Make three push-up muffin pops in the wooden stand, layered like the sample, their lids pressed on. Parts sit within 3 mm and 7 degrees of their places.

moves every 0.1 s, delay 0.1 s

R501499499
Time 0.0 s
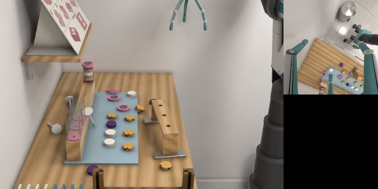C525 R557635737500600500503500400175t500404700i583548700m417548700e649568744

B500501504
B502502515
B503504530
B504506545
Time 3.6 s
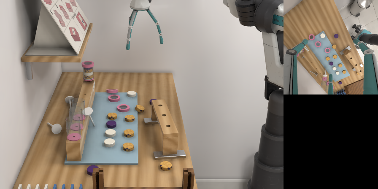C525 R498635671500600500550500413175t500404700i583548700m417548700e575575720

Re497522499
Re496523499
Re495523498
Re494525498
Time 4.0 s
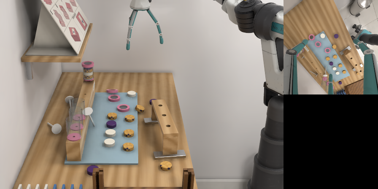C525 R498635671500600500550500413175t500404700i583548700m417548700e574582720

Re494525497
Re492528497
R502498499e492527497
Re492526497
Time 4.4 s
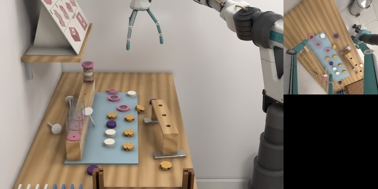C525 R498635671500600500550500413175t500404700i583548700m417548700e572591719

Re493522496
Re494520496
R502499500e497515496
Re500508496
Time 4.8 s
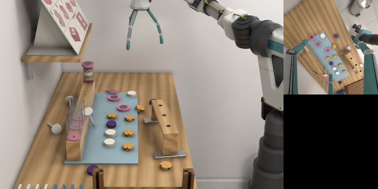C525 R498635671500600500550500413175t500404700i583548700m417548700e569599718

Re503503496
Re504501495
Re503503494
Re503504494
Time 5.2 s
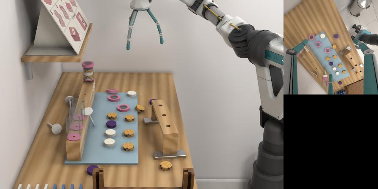C525 R498635672500600500550500413175t500404700i583548700m417548700e569601716

Re503504493
Re503504493
Re504504492
Re503505491
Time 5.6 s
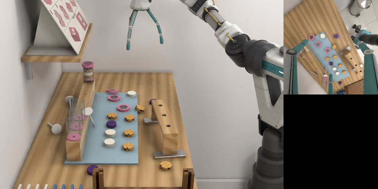C525 R498635672500600500550500413175t500404700i583548700m417548700e570602714

Re504505490
Re503506489
Re503506489
Re503506489
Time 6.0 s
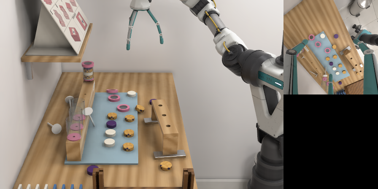C525 R498635672500600500550500413175t500404700i583548700m417548700e571603710

Re503505489
Re503504490
R501499499e502504490
Re502504490
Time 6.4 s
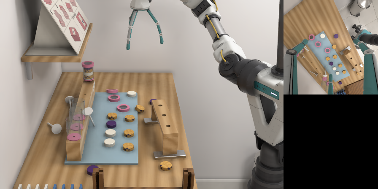C525 R498635672500600500550500413175t500404700i583548700m417548700e573604706

Re501504491
Re501504491
Re501504492
Re500504493
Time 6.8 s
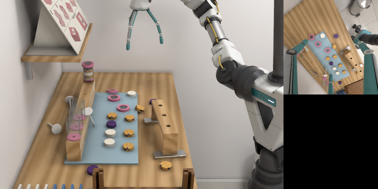C525 R498635671500600500550500413175t500404700i583548700m417548700e574604703

R502500499e500504494
Re499503495
hold
Re498503497
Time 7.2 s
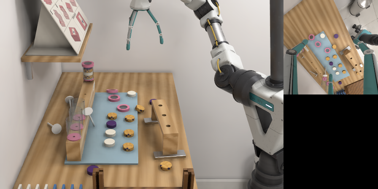C525 R498635671500600500550500413175t500404700i583548700m417548700e575605700

hold
hold
R501499499
hold
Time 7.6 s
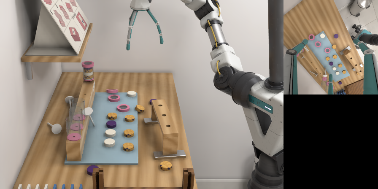C525 R498636671500600500550500413175t500404700i583548700m417548700e576605699

hold
hold
R500499499
R498498498500501502500
R493497496499502506500e501501501
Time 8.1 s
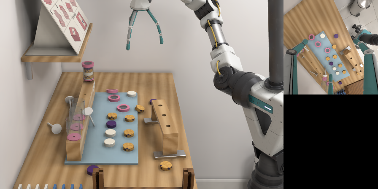C525 R498635671500600500550500413175t500404700i583548700m417548700e576605699

R486496494498504510500e505500501
R479493493496505515500e509499501
R472489491495507519500e511499501
R465484490494508523500e514499501
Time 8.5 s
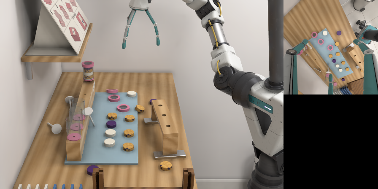C525 R493635670491600498547503412175t500404700i583548700m417548700e577604699

R461478489493508527500e517498501
R458470489492508531500e521498501
R457462489491507533500e523499502
R459453490490506535500e525500502
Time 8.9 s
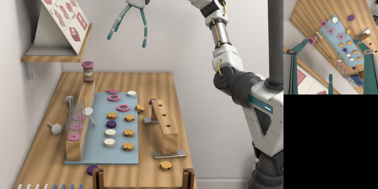C525 R478628666463592493537508407175t500404700i583548700m417548700e583602699

R462445490490504537500e526500502
R468438490489503538500e528502502
R475433489489501537500e528502501
R484431489490499536500e527503501
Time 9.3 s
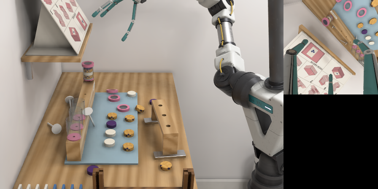C525 R462610662428569487527510404175t500404700i583548700m417548700e592601698

R492431488491497535500e527504501
R501433487491495533500e526505501
R508437487492494530500e523506501
R512443487493493527500e520506501
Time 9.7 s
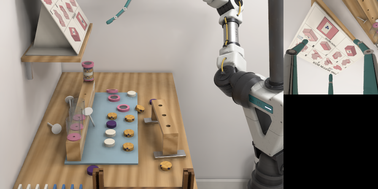C525 R456585658408534479525510404175t500404700i583548700m417548700e602601698

R515451487494493523500e517506501
R516459489495494519500e514505501
R515468491496495515500e511505501
R513477493498496511500e507504502
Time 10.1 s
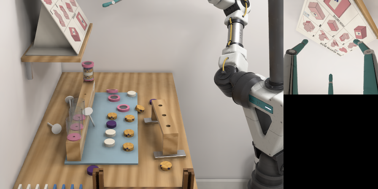C525 R460566654405506471530510405175t500404700i583548700m417548700e609602697

R509486495
hold
hold
hold
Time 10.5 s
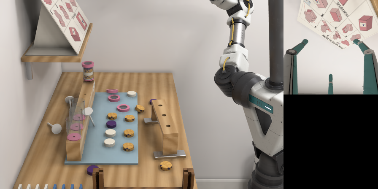C525 R463559652405496468532512406175t500404700i583548700m417548700e612602697

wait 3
R503497499
R504497499
hold
hold
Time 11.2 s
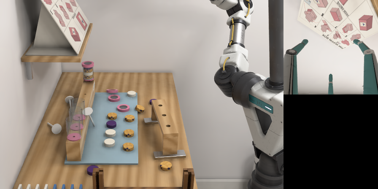C525 R463559652405496468532512406175t500404700i583548700m417548700e612602697

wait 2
R502498500499500501500
R502497502499499502500
R501494506498499504500
R501491511497498506500e491516513
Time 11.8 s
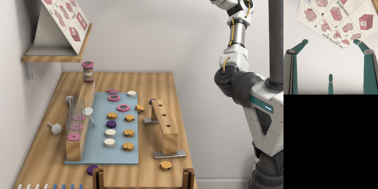C525 R463559652406495467532511406175t500404700i583548700m417548700e612603697

R500488516495498509500e489522517
R501485519494496512500e485529522
R501484522493495514500e482534525
R502484521492493517500e478540526
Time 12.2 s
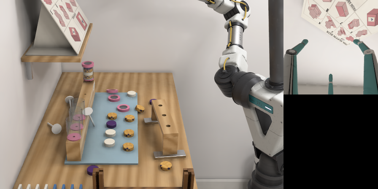C525 R463554657408483465534510406175t500404700i583548700m417548700e610608701

R503486519492491518500e474545527
R504490512493488520500e468549526
R507493504494485521500e463552524
R510497492496482523500e458554521
